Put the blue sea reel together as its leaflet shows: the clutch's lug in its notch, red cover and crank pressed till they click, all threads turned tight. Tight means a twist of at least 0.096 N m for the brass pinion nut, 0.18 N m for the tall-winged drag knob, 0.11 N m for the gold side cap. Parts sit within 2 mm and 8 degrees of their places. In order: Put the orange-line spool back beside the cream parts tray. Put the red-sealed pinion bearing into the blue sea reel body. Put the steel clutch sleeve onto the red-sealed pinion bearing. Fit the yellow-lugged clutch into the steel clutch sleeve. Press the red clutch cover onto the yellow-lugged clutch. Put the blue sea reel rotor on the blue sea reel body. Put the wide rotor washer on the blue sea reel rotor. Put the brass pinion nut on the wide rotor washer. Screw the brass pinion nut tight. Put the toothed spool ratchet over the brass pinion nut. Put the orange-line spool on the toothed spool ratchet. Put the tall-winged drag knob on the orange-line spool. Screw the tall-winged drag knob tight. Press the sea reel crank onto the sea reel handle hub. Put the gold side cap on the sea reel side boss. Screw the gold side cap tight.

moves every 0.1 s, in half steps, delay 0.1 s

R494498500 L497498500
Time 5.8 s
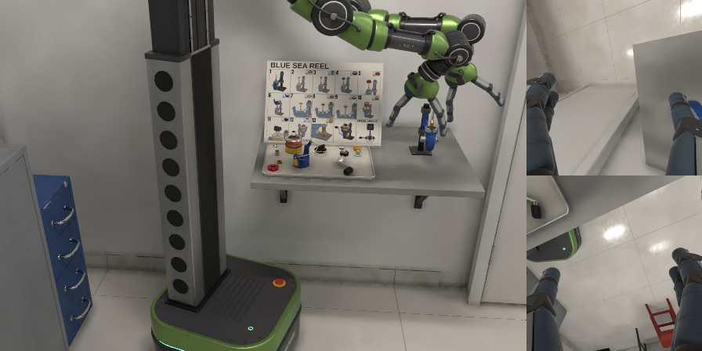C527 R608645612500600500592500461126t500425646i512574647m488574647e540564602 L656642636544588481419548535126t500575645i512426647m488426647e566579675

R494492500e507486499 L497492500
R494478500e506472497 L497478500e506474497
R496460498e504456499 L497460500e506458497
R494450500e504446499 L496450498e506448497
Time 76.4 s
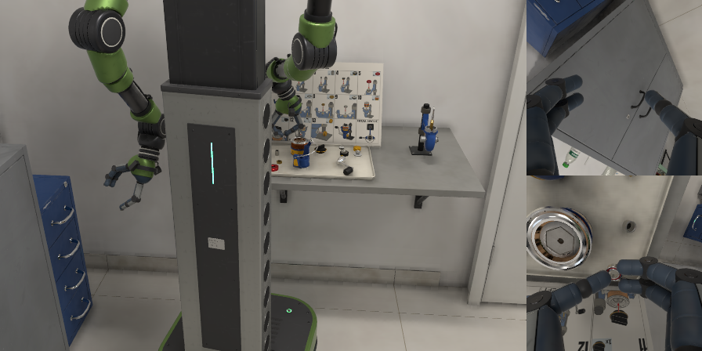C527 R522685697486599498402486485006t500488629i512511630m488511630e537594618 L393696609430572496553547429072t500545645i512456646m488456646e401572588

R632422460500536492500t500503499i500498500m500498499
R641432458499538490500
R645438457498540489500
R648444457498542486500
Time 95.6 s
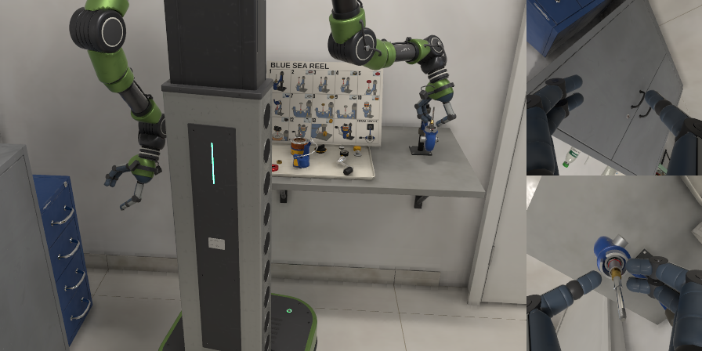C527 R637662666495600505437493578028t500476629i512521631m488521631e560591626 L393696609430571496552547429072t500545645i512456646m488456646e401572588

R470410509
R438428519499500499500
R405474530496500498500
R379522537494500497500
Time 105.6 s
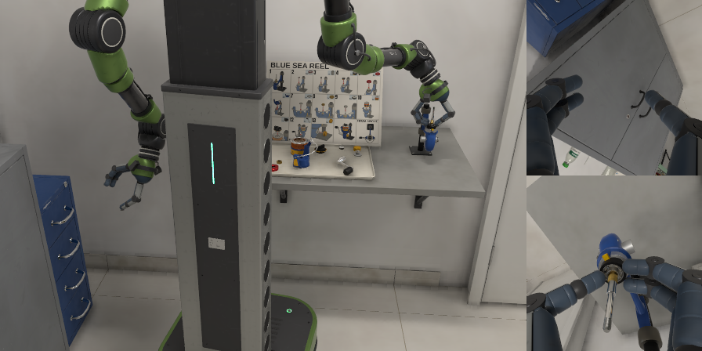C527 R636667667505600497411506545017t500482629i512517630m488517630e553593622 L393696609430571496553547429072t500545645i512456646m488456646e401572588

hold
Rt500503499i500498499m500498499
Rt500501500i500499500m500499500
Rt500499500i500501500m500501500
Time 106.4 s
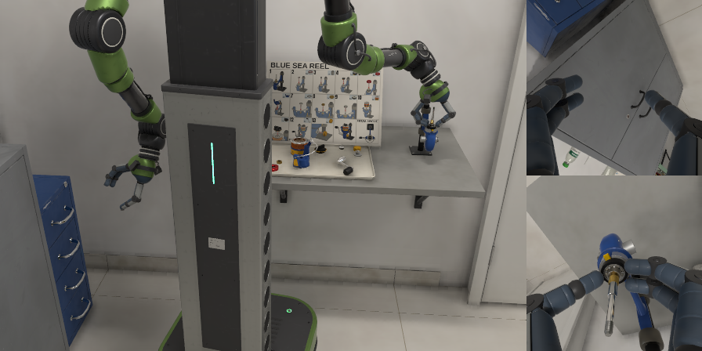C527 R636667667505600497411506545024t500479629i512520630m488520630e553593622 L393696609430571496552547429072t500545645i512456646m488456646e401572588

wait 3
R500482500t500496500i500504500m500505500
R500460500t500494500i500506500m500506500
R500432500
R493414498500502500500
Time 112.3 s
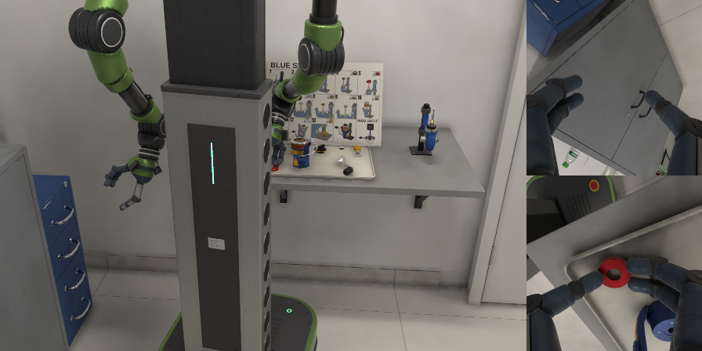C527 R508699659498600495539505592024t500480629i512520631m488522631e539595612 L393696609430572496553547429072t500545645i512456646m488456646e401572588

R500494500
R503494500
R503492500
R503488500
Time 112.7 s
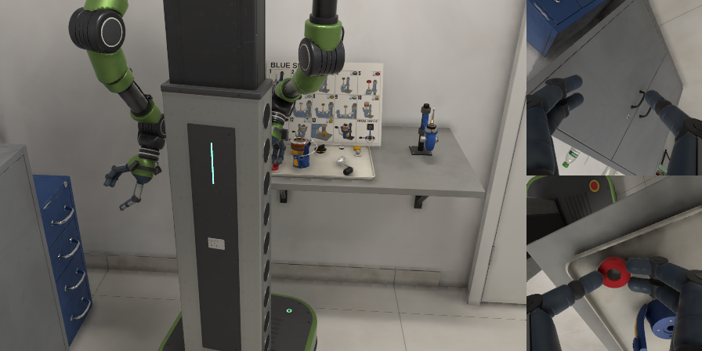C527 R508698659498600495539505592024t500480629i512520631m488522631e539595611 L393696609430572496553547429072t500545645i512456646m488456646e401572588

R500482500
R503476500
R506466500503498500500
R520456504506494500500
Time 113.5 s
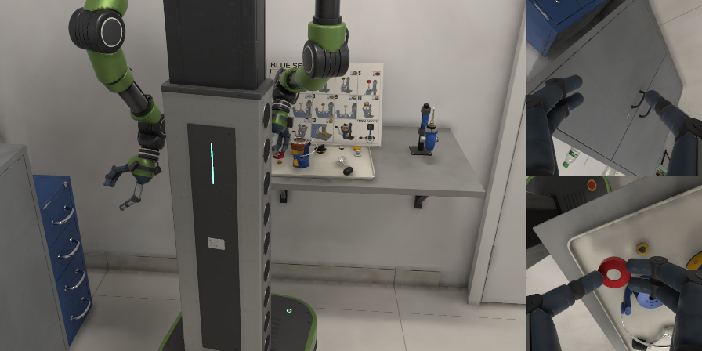C527 R516685661498600501533500595024t500480629i512520631m488522631e541594600 L393696609430572496553547429072t500545645i512456646m488456646e401572588

R641422512529468490500
R648424511529466487500
R651428508528464486500
R653430507523462484500
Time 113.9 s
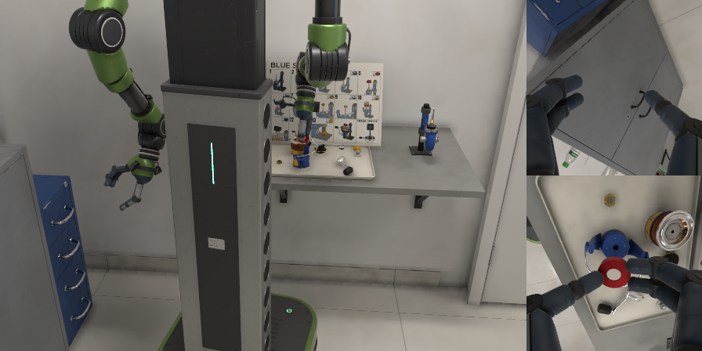C527 R539673665500599517515483597024t500480629i512520631m488522631e537592588 L393696609430571496552547429072t500545645i512456646m488456646e401572588

R654432505516460482500
R654434502511460482500
R656436504505460482500
R657436503498460483500
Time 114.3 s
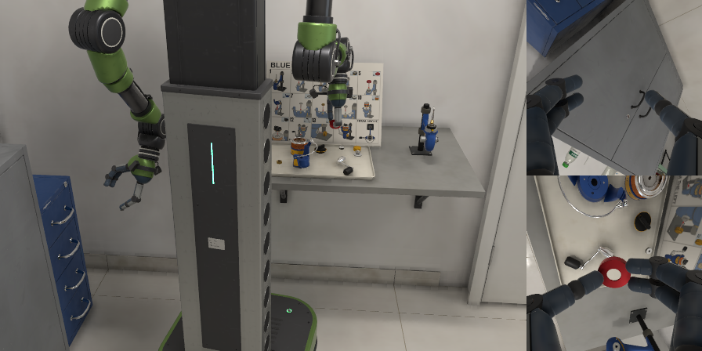C527 R564661666502596528491473596024t500480629i512520631m488522631e530592589 L393696609430572496553547429072t500545645i512456646m488456646e401572588

R657438503488460484500
R658440501482460486500
R660442503476460489500
R661446501471462492500
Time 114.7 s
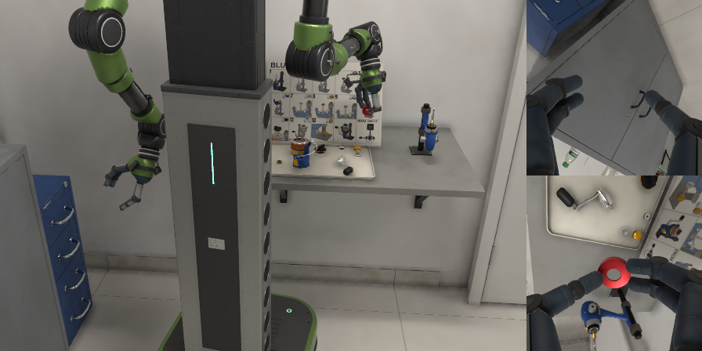C527 R590651667503597523467479592024t500480629i512520631m488522631e533594602 L393696609430572496553547429072t500545645i512456646m488456646e401572588

R663448500469464493500
R661456498468466494500
R656466498470470497500
R637486496475474499500
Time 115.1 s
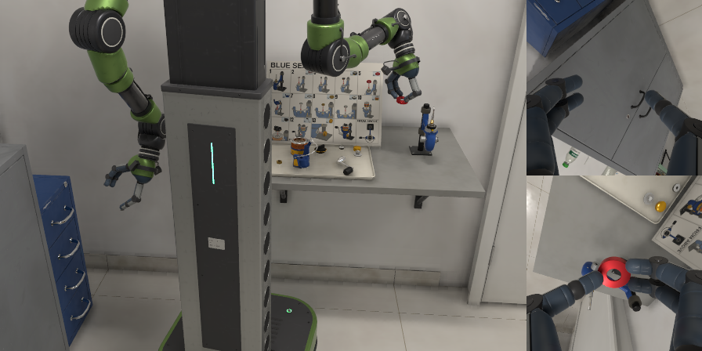C527 R617643667503600508449495586024t500480629i512520631m488522631e547594618 L393696609430571496552547429072t500545645i512456646m488456646e401572588

R613508496480480499500
R581526496487484498500
R545532499493490498500
R521528499496494498500
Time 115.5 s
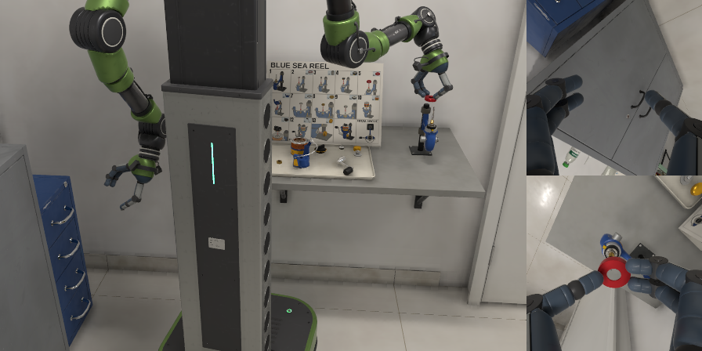C527 R635645666502600497439504579024t500480629i512520631m488522631e557592626 L393696609430571496552547429072t500545645i512456646m488456646e401572588

hold
hold
hold
hold
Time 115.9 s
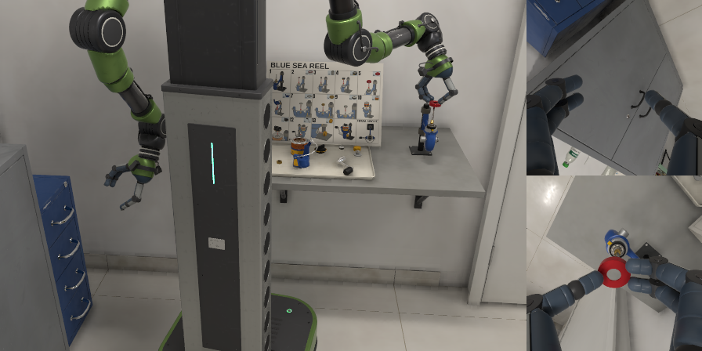C527 R636647666503600496438505578024t500480629i512520631m488522631e558591626 L393696609430571496552547429072t500545645i512456646m488456646e401572588

R499502501500500497500
R499506501
R497512500
R497518500501500499500
R499526499
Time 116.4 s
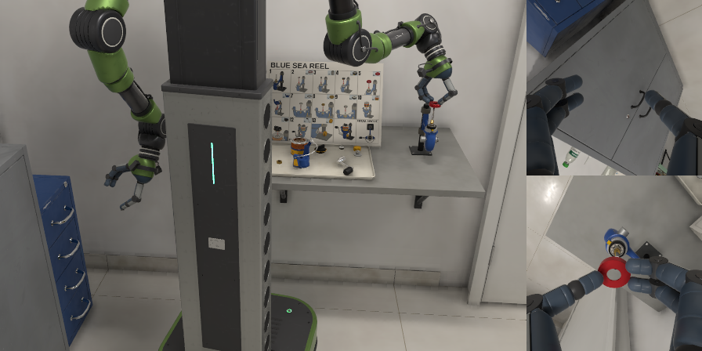C527 R636649666504600496438506578024t500480629i512520631m488522631e557591626 L393696609430571496552547429072t500545645i512456646m488456646e401572588

R499534499
R500542500
R500544500
R500544500t500505498
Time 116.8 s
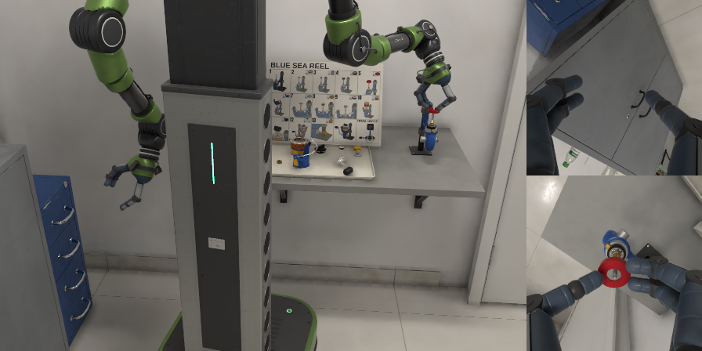C527 R636655666504600496438505578024t500480629i512520631m488522631e558591626 L393696609430571496552547429072t500545645i512456646m488456646e401572588

R499540499
R499534499
R499526499
R500520500
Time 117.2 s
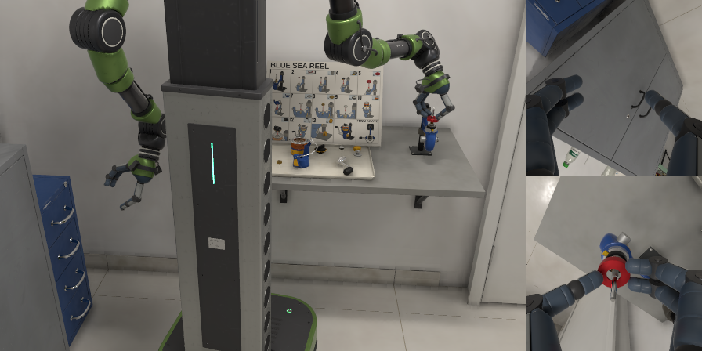C527 R636661666504600496438505578024t500480629i512520631m488521631e558591627 L393696609430571496552547429072t500545645i512456646m488456646e401572588

R500514500
R499514501
R499512501
R500512500
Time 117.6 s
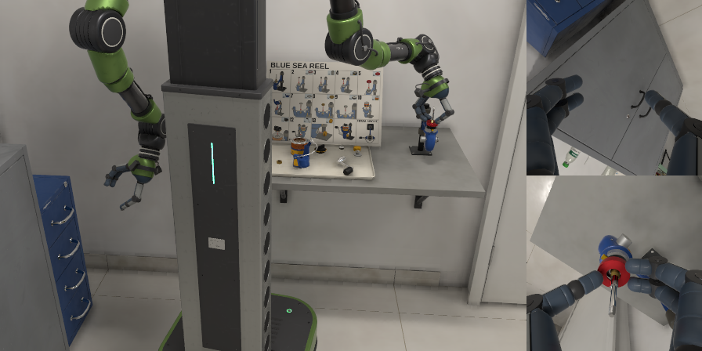C527 R636664666504600496438505578024t500480629i512520631m488521631e559591627 L393696609430571496552547429072t500545645i512456646m488456646e401572588

R500510500
R499508499
R499508499
hold
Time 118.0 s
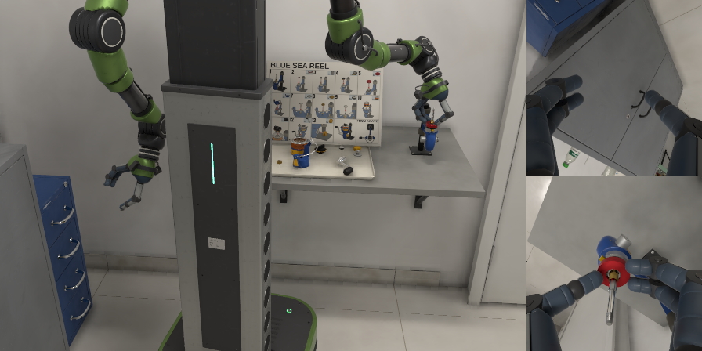C527 R636665666504600497438505578024t500480629i512520630m488521631e559591627 L393696609430572496553547429072t500545645i512456646m488456646e401572588

R501502499
hold
hold
Rt500510495i500492496m500492496
Rt500515491i500488494m500488494
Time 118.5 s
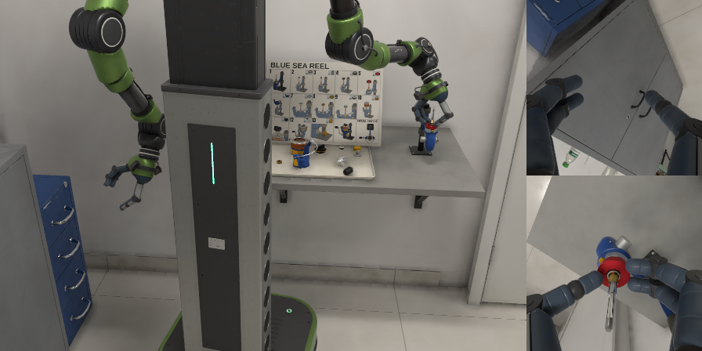C527 R636666666504600497438505578024t500480629i512520630m488521631e559591627 L393696609430571496553547429072t500545645i512456646m488456646e401572588

R501504499t500517490i500486493m500487494
R501506499
R500508500
R500512500
R500514500
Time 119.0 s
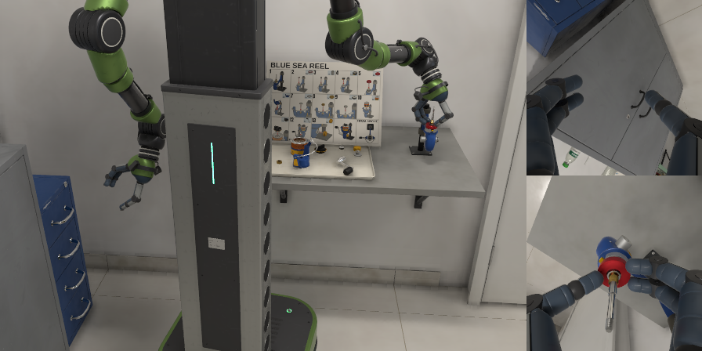C527 R636666666505600496438506578024t500480629i512520630m488521631e559591628 L393696609430572496553547429072t500545645i512456646m488456646e401572588

R501518499
R501520499
R501522499
R501522499
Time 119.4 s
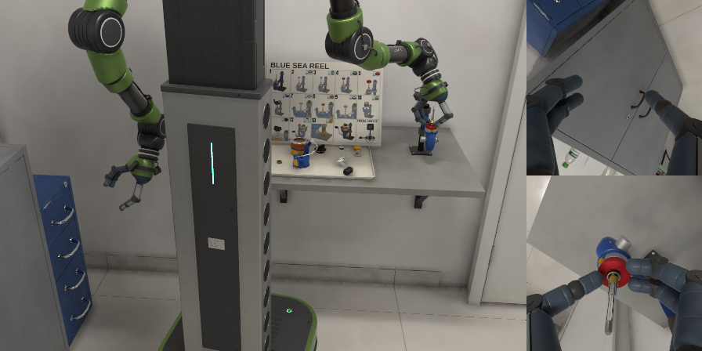C527 R636666666505600497438506578024t500480628i512520630m488522630e560591628 L393696609430572496553547429072t500545645i512456646m488456646e401572588

hold
R501520499
R501514499
R501508499
R501502499
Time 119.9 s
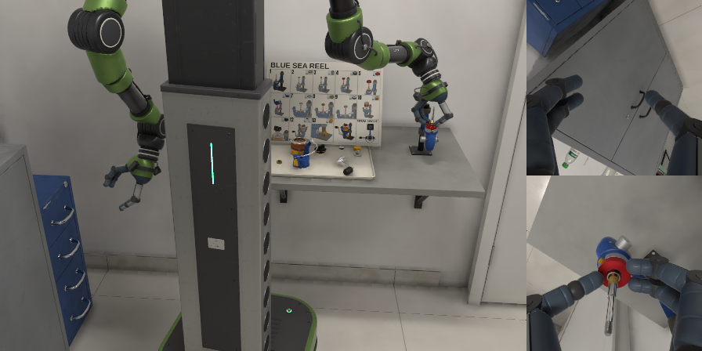C527 R636666666505600497438506578024t500480628i512520630m488522630e559591628 L393696609430572496553547429072t500545645i512456646m488456646e401572588

R501498499
R501496499
hold
hold
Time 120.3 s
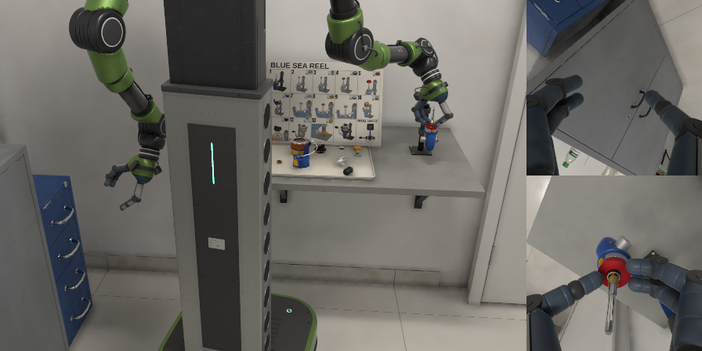C527 R636666666504600496438505578024t500480629i512520630m488522631e559591627 L393696609430571496552547429072t500545645i512456646m488456646e401572588

hold
Rt500509495i500493497m500493497
R501498499t500499500i500499500m500499500
Rt500498500i500501500m500501500
Rt500497500i500503500m500503500
Rt500495500i500505500m500505500
R500500500m500504500
Rt500496501m500502500
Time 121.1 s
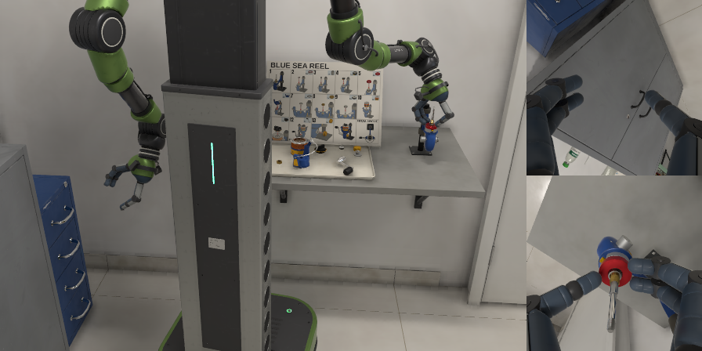C527 R636666666504600497438505578031t500477629i512524631m488525631e559591627 L393696609430571496552547429072t500545645i512456646m488456646e401572588

hold
hold
Rt500499500
R497498500
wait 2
R499500499
hold
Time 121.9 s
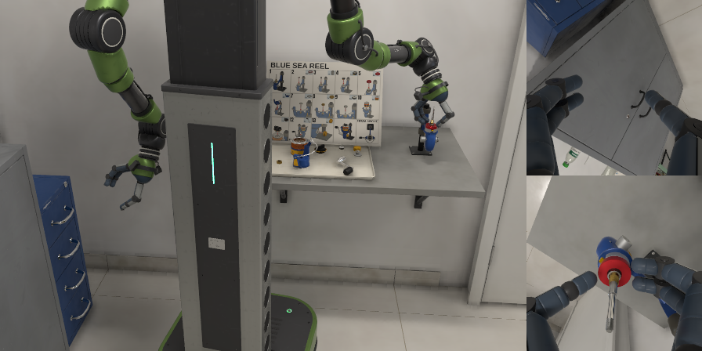C527 R636666666504600497438505578036t500473629i512526631m488526631e559591627 L393696609430571496552547429072t500545645i512456646m488456646e401572588

hold
R499480499t500491503i500508503m500508503
R500458500t500483514i500517514m500516514
R500428500t500476516i500519514m500518514
R493410501500496500500t500476511i500526510m500526510
R460410501500484500500t500480504i500523504m500523504
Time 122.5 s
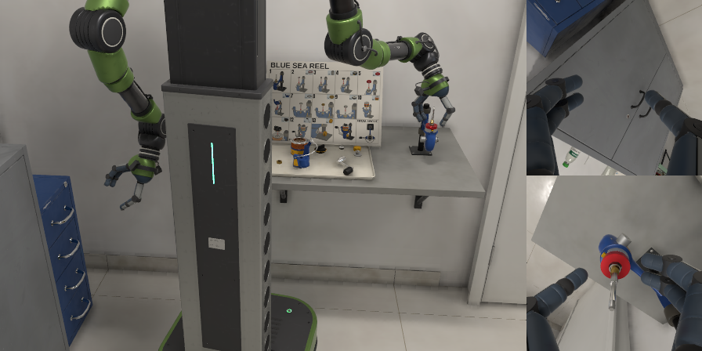C527 R636659666504600497438505578074t500453644i512544644m488544644e557591626 L393696609430571496552547429072t500545645i512456646m488456646e401572588

R422428504500466503500t500485500i500518501m500518501
R381462503500448503500t500491500i500509500
R355494505501434504500m500503500
R344518505501422504500
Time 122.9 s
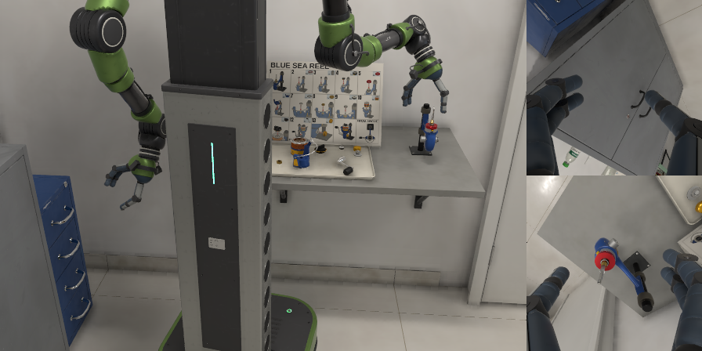C527 R623648667504600498423505564112t500435645i512564647m488565647e544594616 L393696609430571496552547429072t500545645i512456646m488456646e401572588

R341528504501414504500
R346534503503410506500
R350536502503408506500
R356536502503408506500
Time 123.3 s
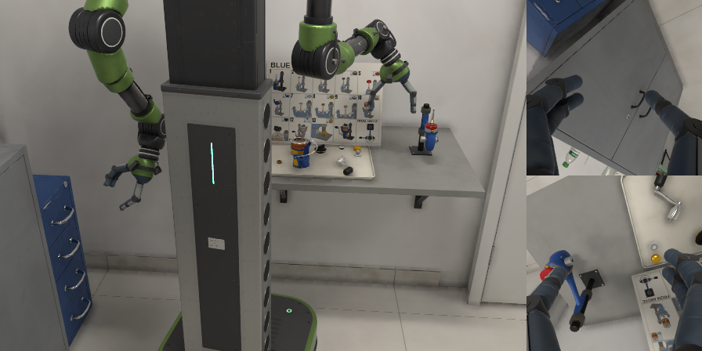C527 R597652668503600499402503520114t500434645i512565646m488565647e531593596 L393696609430572496553547429072t500545645i512456646m488456646e401572588

R356538502503408503500
R356538502503408503500
R353540502501408504500
R350542502501410504500
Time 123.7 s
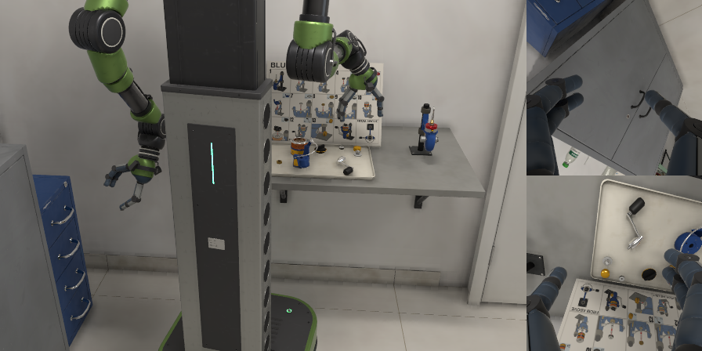C527 R573658668501600501405502468114t500434645i512565646m488565647e531589579 L393696609430572496553547429072t500545645i512456646m488456646e401572588

R349546501500412503500
R353550499500418503500
R361552500500428503500
R383554499500442503500
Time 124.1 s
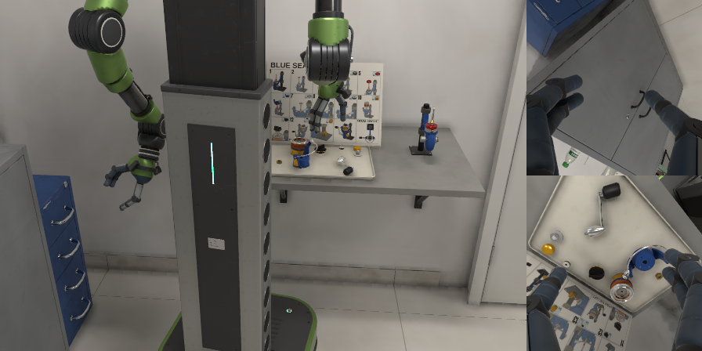C527 R548666668501600500432501427114t500434645i512565646m488565647e544586572 L393696609430572496553547429072t500545645i512456646m488456646e401572588

R408552500500456503500
R441548500500470503500
R467540500500482503500
R486526499
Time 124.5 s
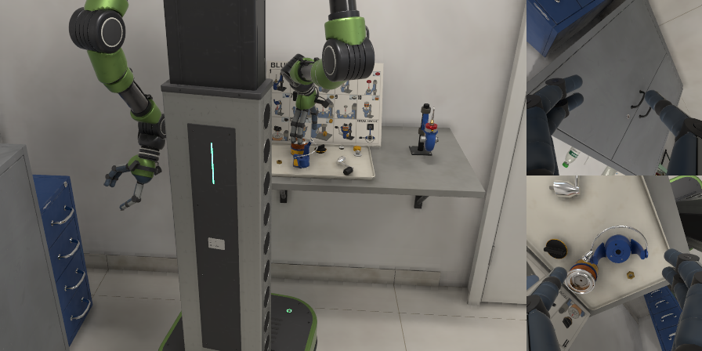C527 R533674667501600500452500412114t500434645i512565646m488565647e551587576 L393696609430572496553547429072t500545645i512456646m488456646e401572588

hold
R497504500
hold
hold
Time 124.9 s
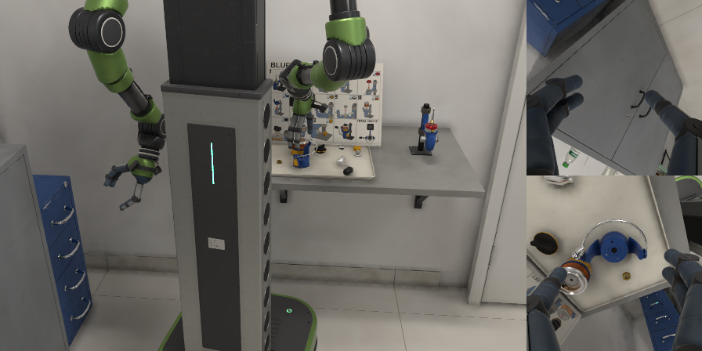C527 R532676667500600500454500411114t500434645i512565646m488565647e551588577 L393696609430572496553547429072t500545645i512456646m488456646e401572588

hold
hold
hold
R503502503
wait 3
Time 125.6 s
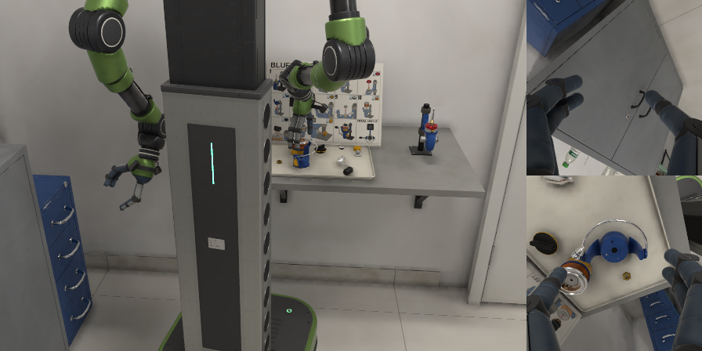C527 R532676667500600500454500411114t500434645i512565646m488565647e551588577 L393696609430572496553547429072t500545645i512456646m488456646e401572588

R501514501500506500500
R501528504499512499500
R501538504
R500542503
R500538500500502500500
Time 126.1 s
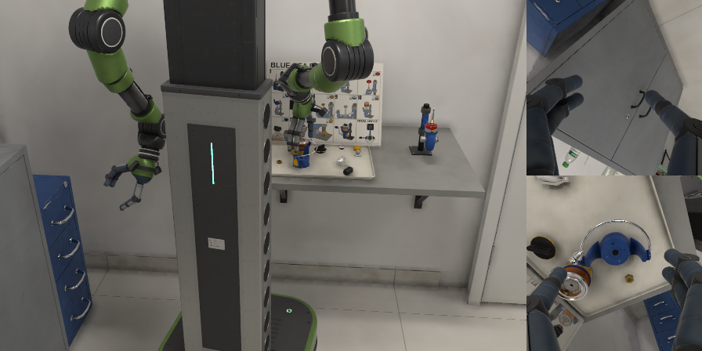C527 R533681668500600500450500414114t500434645i512565646m488565647e550589580 L393696609430572496553547429072t500545645i512456646m488456646e401572588

R500534500
R501526499
R501518499
R501510501
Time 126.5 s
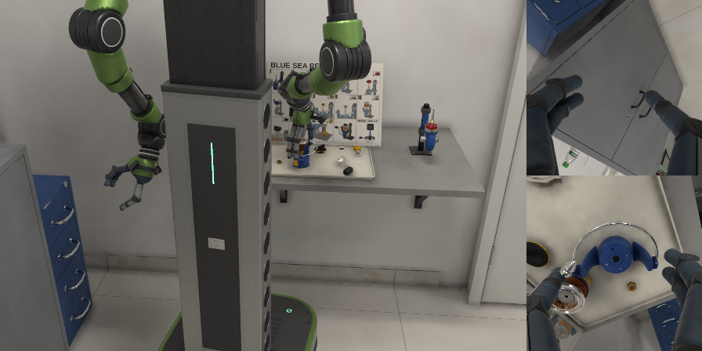C527 R533687668500600500449500414114t500434645i512565646m488565647e550590582 L393696609430572496553547429072t500545645i512456646m488456646e401572588

hold
hold
hold
R500500500500502500500t500504500i500495500m500496500
Rt500512500i500488500m500488500
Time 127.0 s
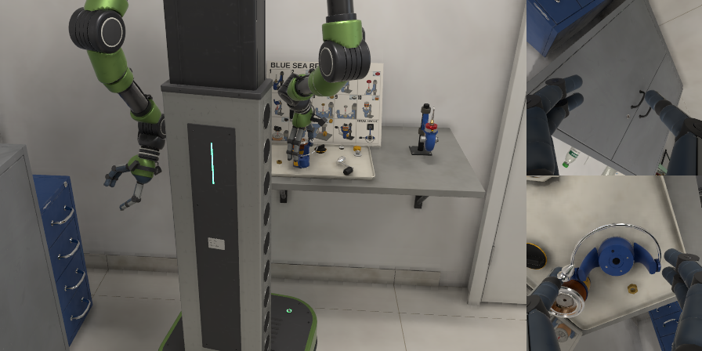C527 R533687668500600500449500414113t500434645i512565646m488565647e549590582 L393696609430572496553547429072t500545645i512456646m488456646e401572588

Rt500512500i500488500
Rt500511500i500490500m500489500
Rt500502500i500498500m500499500
Rt500505501i500495501m500498501
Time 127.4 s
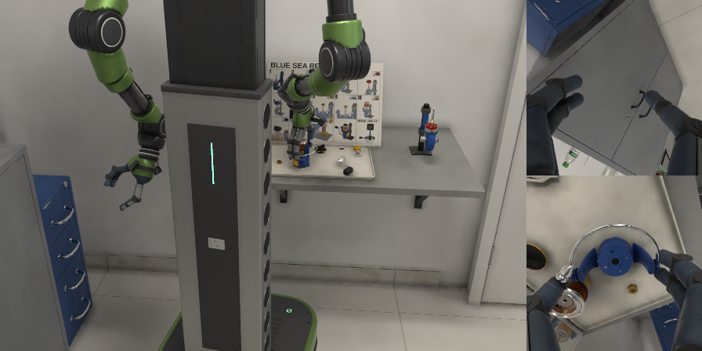C527 R533687668500600500448500414093t500444645i512555646m488554647e549590582 L393696609430572496553547429072t500545645i512456646m488456646e401572588

Rt500508501i500493501m500496501
Rm500495501
R500496500t500510500i500490500m500493500
R500488500
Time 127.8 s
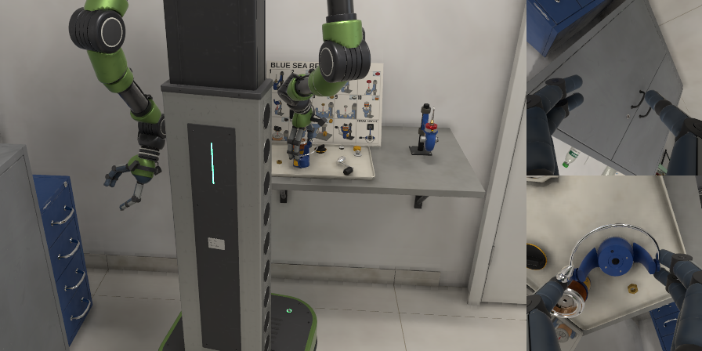C527 R533687668500600500448500414092t500445645i512555646m488554647e549590582 L393696609430572496553547429072t500545645i512456646m488456646e401572588

R500476500
R500464500t500509501i500490501
R514452501500502500500
R538440503499506501500
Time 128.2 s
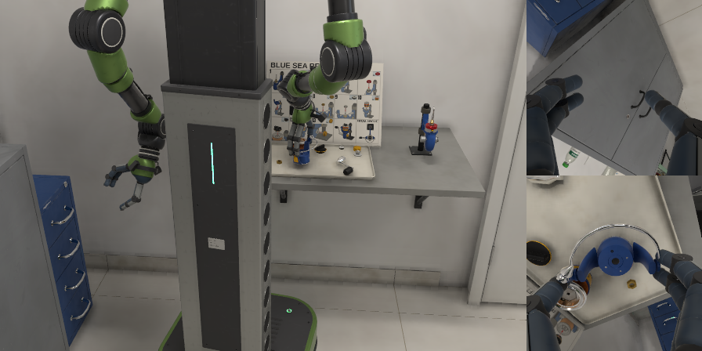C527 R533682668500600500448500414092t500445645i512555646m488554647e550589580 L393696609430571496553547429072t500545645i512456646m488456646e401572588

R568434506497512500500
R597430508494518500500
R619430505490522498500
R630430506489526497500
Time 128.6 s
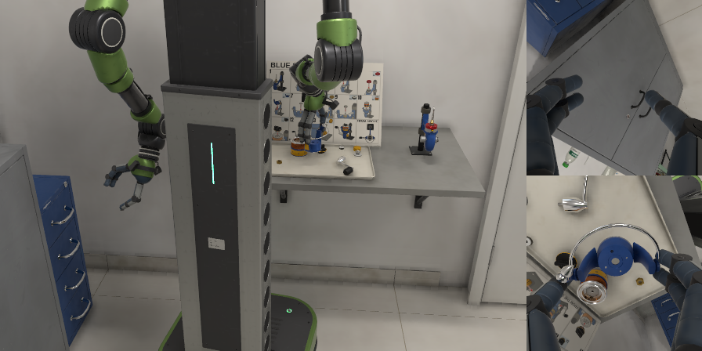C527 R547671669499600497441497419092t500445645i512555646m488554647e541588575 L393696609430571496552547429072t500545645i512456646m488456646e401572588

R636434506490528495500
R637436504490530495500
R640436502493532495500
R640436499493532495500
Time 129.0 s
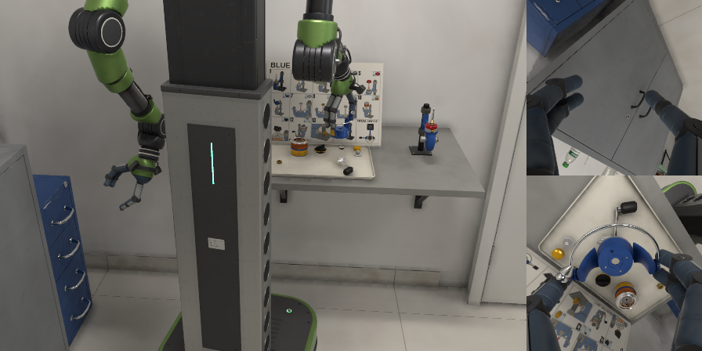C527 R569660670500600492428494431092t500445645i512555646m488554647e529590582 L393696609430572496553547429072t500545645i512456646m488456646e401572588

R639436497496532496500
R639438495499532496500
R639438495502534496500
R640436493504534496500
